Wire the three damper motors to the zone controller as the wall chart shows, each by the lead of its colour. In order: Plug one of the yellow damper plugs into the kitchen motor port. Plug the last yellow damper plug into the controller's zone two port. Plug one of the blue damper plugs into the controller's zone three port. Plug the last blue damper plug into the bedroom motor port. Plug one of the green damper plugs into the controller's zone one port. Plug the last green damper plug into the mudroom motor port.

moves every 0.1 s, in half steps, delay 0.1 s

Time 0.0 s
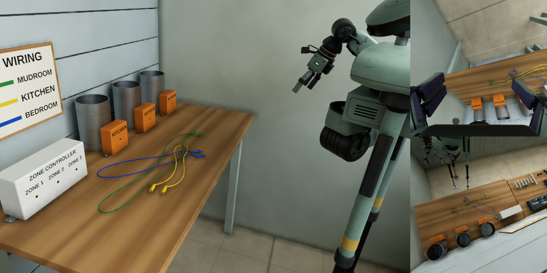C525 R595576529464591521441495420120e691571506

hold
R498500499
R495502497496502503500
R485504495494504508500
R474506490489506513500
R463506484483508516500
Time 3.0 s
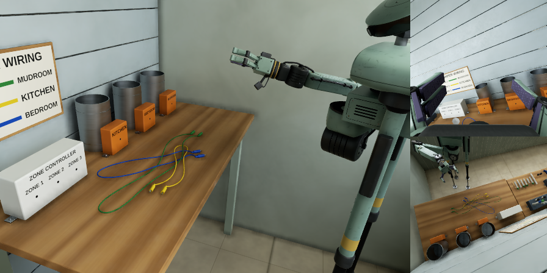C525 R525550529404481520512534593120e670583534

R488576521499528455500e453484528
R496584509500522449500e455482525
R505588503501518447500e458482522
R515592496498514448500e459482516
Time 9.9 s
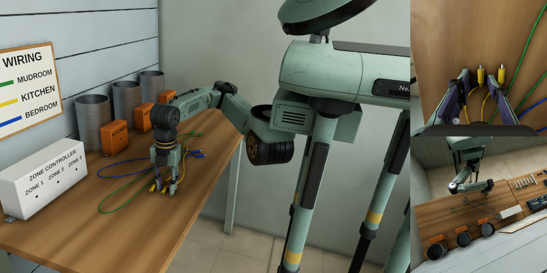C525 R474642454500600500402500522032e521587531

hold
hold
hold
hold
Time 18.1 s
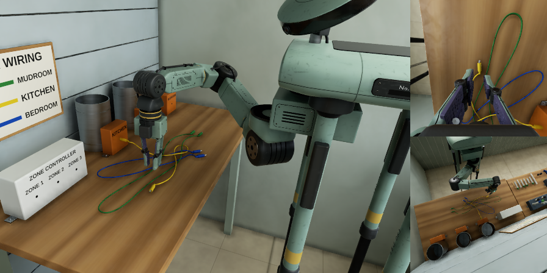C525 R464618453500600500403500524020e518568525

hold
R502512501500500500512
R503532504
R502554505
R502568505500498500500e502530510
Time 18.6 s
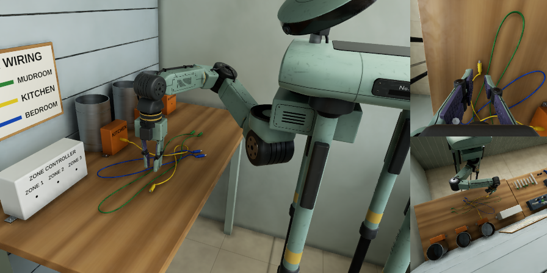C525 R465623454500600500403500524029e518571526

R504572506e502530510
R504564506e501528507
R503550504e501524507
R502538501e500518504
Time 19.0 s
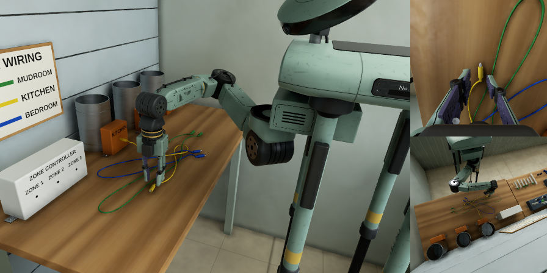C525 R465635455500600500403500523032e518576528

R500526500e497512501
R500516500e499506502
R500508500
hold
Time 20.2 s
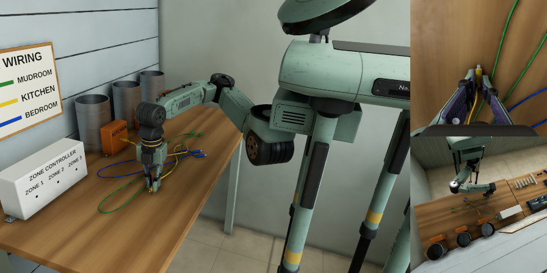C525 R464642456500600500403500523011e518579529

hold
R495472496
R486444491500504504500
R465432481499520524500e503460490
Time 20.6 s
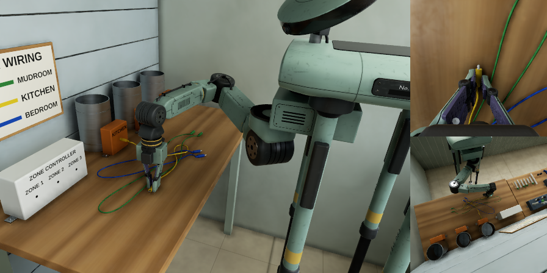C525 R464640456500600500403500523010e518579528

R446436474498538546500e511456492
R437452470490550557500e515470496
R435468469482558560500e511486501
R435482469471562555500e498504499
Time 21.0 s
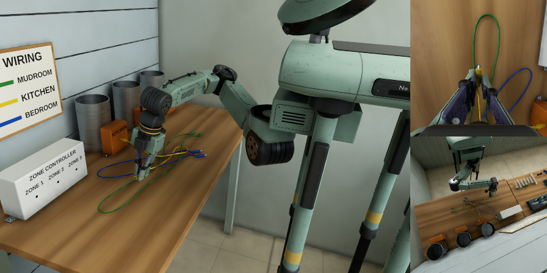C525 R454627451473596501414475545010e519571527

R433488468460566545500e483516498
R433494468454568527500e461524490
R433498470451570505500
R435504473456570481500
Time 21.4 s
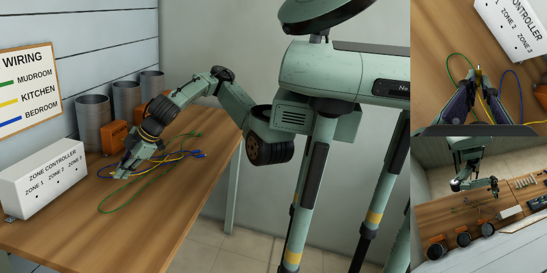C525 R440624445445583499456471585010e515573526

R437510474460570463500
R438512477472566448500e403502433
R437514478481560442500e401498419
R434516481491552445500e406500410
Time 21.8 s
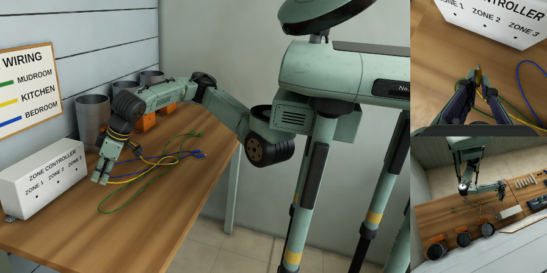C525 R427626439466594498501502600010e497576515

R429520486497542452500e414510407
R436520495499526470500e437514427
R449518504501510489500e470512461
R471512508
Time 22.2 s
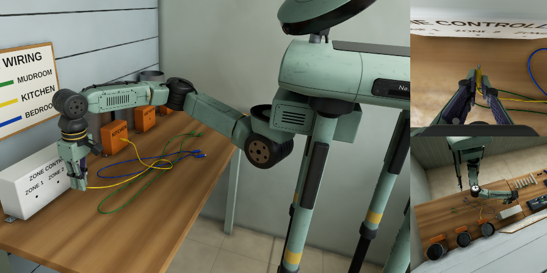C525 R413630436500600499532501595010e479578497

R489504504
hold
hold
hold
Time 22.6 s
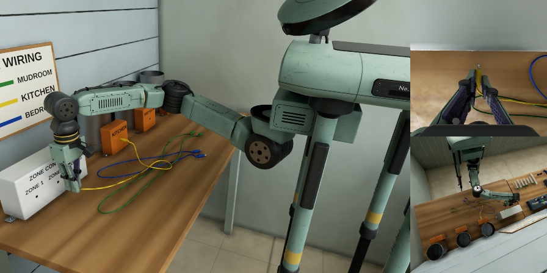C525 R409631436500600500532500595010e478579495

hold
R488498503
R475498506
R473500509
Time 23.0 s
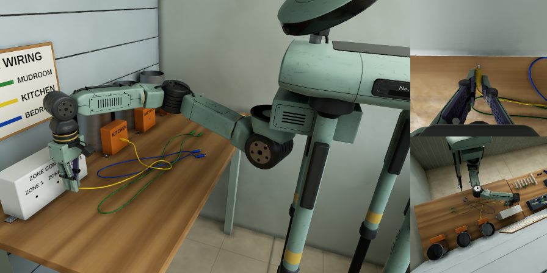C525 R407631437500600500532500595010e477579494

R476502508
R481500507
R484500506
R487500505
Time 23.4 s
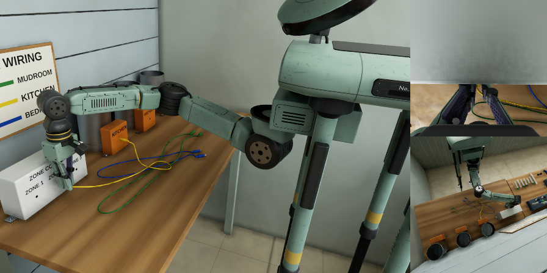C525 R403631439500600500532500595010e475580492

R488500503
R488500503
R484500506
R481500507
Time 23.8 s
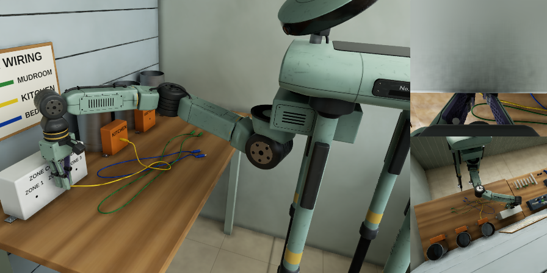C525 R401631439501600500532500595010e474580490

R482500505
R484502506
hold
hold
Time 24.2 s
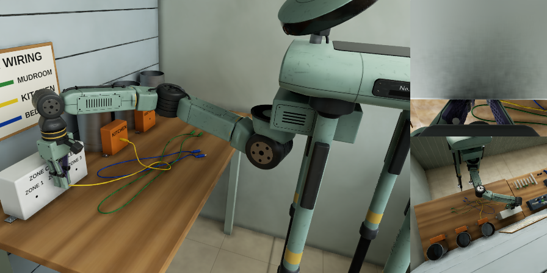C525 R400631440502600500532500595010e474580489

R487500505
R484500506
hold
hold
R493500501
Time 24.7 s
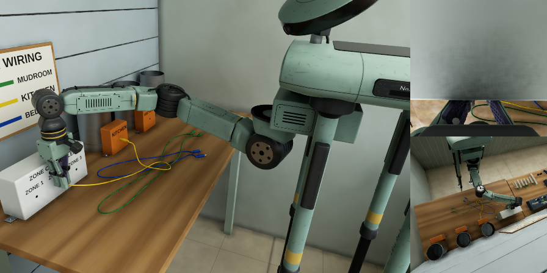C525 R400631440502600500532499595010e474580488

R501500498e510490511
R503500499
R503498499
hold
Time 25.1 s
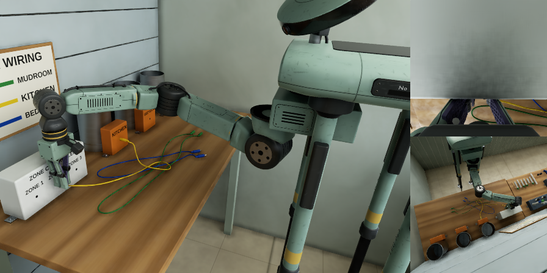C525 R400631440500600500532500595010e474579490

hold
R501498498
R500498500500500500510
hold
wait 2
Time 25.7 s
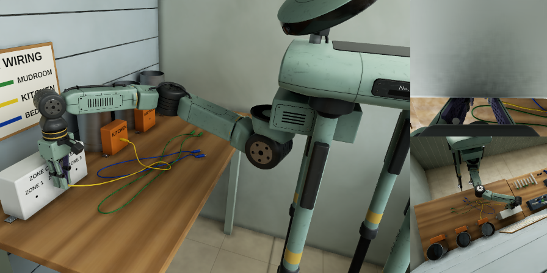C525 R400631440500600500532500595017e474579490

R500498500
R505482498
R514464498
R536454504499502502500
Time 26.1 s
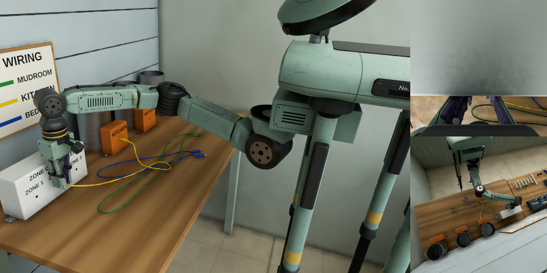C525 R400630439500600500532500595020e475579490

R560454518498506508500
R582458542498518521500e584466598
R596462564498534537500e621464623
R598472577494550548500e647474624
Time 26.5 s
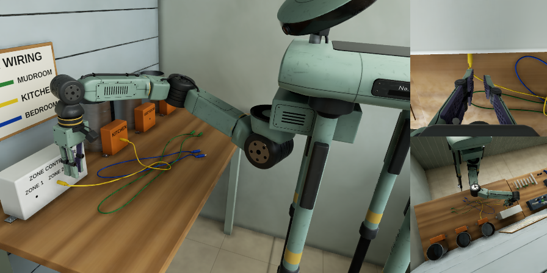C525 R411620443492600500538503592020e484573502

R599478581490562553500e663484612
R594484581484570546500e659494588
R594486586479578539500e652502567
R594490586473584525500e637508548
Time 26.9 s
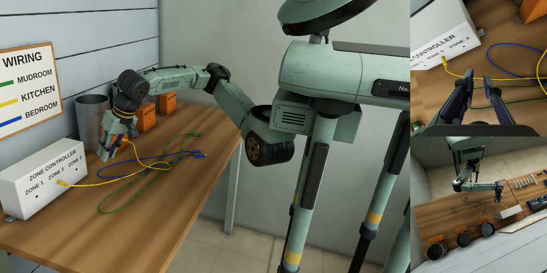C525 R431615460458591505567527569020e516569525

R591492586469586514500e624510533
R590496586467588508500e616510523
R590498586467588508500e614512513
R591500588469588505500e613512506
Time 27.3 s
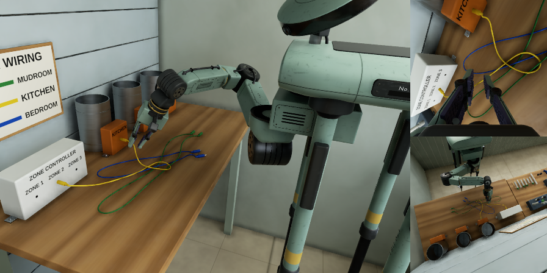C525 R451613477451586514587547512020e543571533

R594502590469588500500e610512498
R596504591469578485500e593508492
R596506591468566469500e577502488
R597510589466560461500e565496485
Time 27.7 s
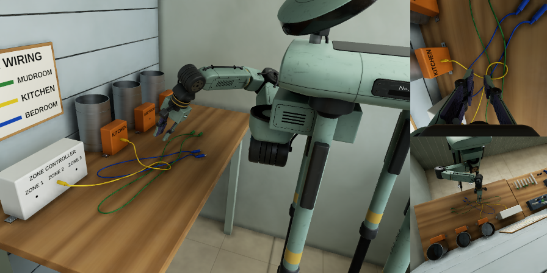C525 R473613498467592521574539446020e570574532

R598512587462558459500e566474474
R595514584467552466500e568474470
R586514575476542477500e567476468
R567516559486526487500e558476468
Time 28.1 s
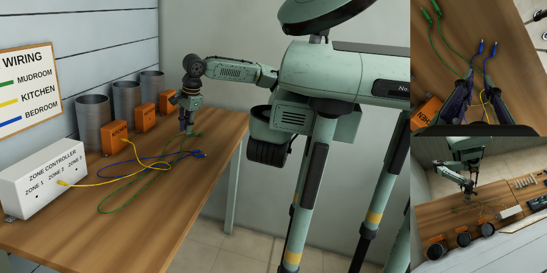C525 R490616514494600506555508417020e581571528

R547512541e541484475
R524508520e521496488
hold
hold
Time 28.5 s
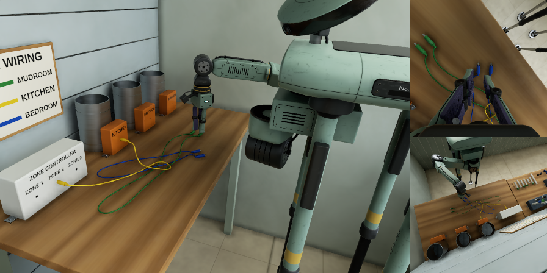C525 R501618523500600500546500411020e590569523

hold
R494522499500500500514
R487546498
R484566497
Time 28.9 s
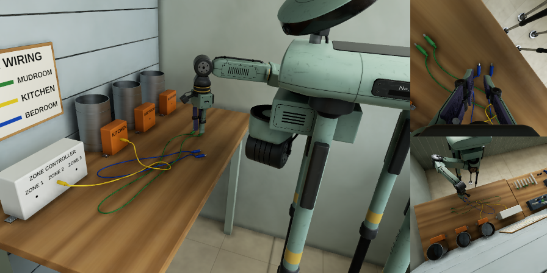C525 R500620523500600500546500411021e590569524

R481572498500498500500
R484568497
R486558498e488522512
R492546498e495514506
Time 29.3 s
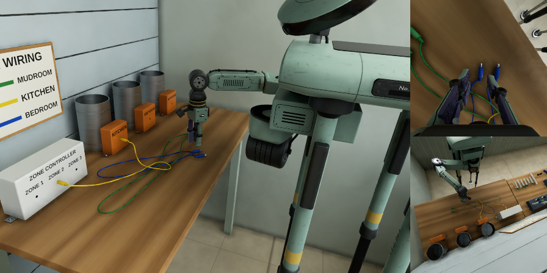C525 R496634522500600500547500412034e587575527

R496534498
R498520499
R499512502
hold
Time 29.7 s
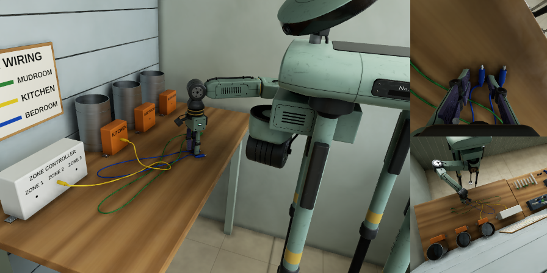C525 R495641522500600500547500412034e585578528

R500502500
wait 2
R501502494500500500490
R503502488500500500490
R503502488500500500467
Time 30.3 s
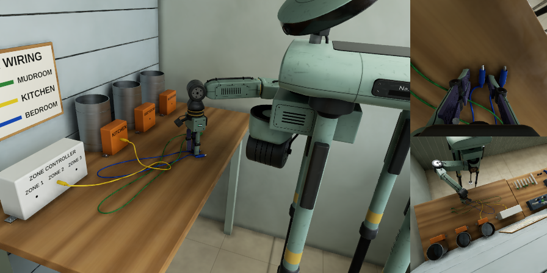C525 R495642522500600500547500412033e585578528

hold
hold
hold
hold
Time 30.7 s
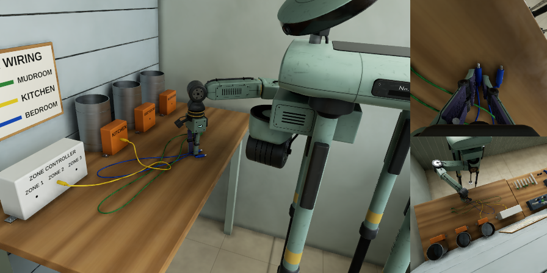C525 R496642520500600500547500412011e586578528

hold
R495472496500498500500
R487444485502494501500
R466428461508482506500
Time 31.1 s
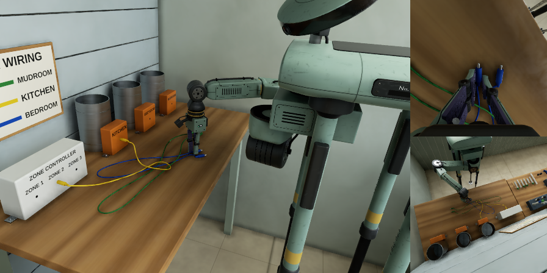C525 R495640520500600500547500412010e586578528

R446428438515468514500e463458502
R431438422525452521500
R425454417529442527500
R422470418530430526500
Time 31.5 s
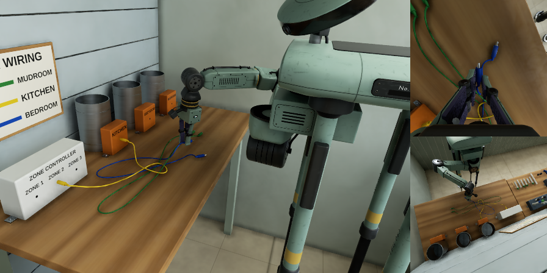C525 R484625507487598513568518429010e575569529

R422480422530422521500e440494513
R426486424529416514500e432494512
R428492428528416507500e426498511
R428496429525414499500e413500509
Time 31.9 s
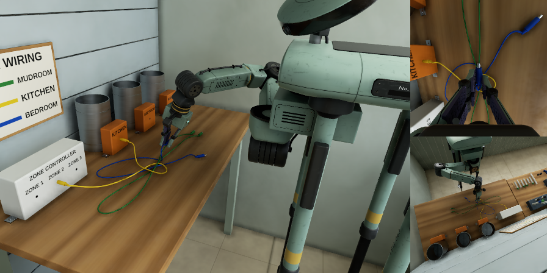C525 R470621492467592519589537473010e565567531

R428500432523416493500e406498501
R428502432520414485500e394496493
R428506432519416478500e383496485
R426508433514418471500e371504478
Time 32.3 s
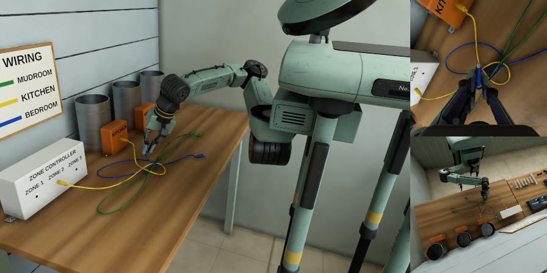C525 R453621476463592511585529544010e538566530

R420512432510420465500e359508465
R413518431506424461500e347516448
R409524436503432461500e351522432
R404530447500446467500
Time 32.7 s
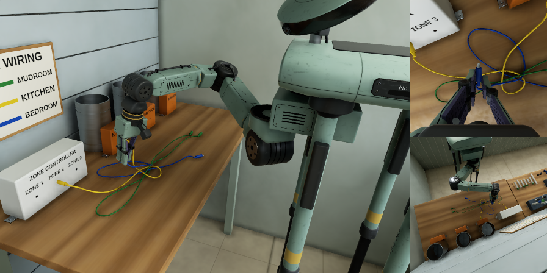C525 R438623463481598503558509581010e515568524

R407534462501464476500
R426530482501482489500
R448524497501494498500
R473512505
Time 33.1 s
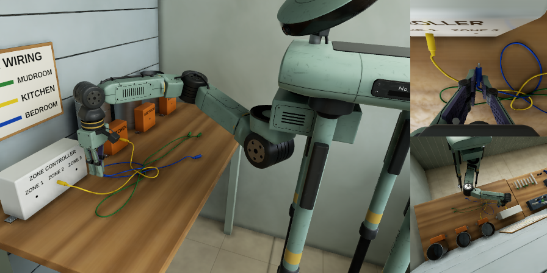C525 R418630454501600500532500595010e489575508

hold
hold
hold
hold
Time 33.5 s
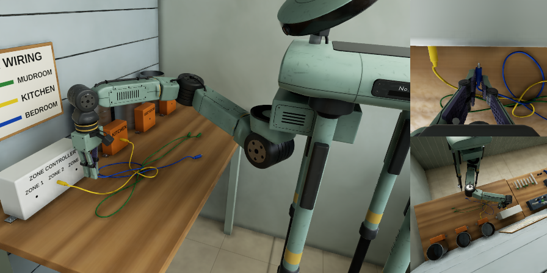C525 R416631455500600500532500595010e489576508

hold
R488500506
R479500507e491498491
R473502509e488498488
R476500508
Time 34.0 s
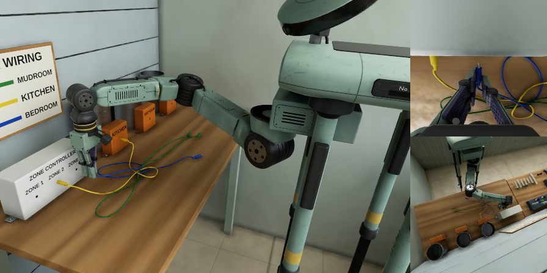C525 R413631456500600500533500595010e488576506

R481500507
R485500504
R487500505
R487500505
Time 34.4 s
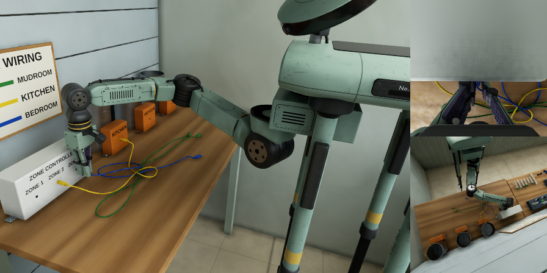C525 R410631457500600500533500595010e486576505

R487500505
R487500505
R483500507
R482502505
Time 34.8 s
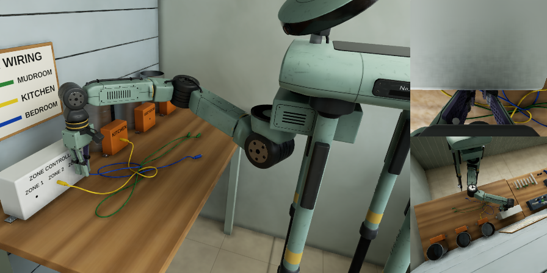C525 R408631458501600500533500595010e485577504

R482502505
hold
hold
R487502505
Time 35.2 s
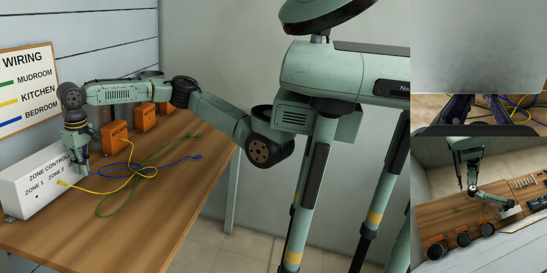C525 R408631458502600500533499595010e484577503

hold
R485502504
R482502505
hold
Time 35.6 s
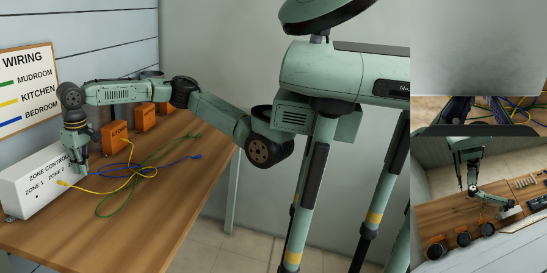C525 R407631458502600500533499595010e484577503

hold
R481502507
R479502507
hold
hold
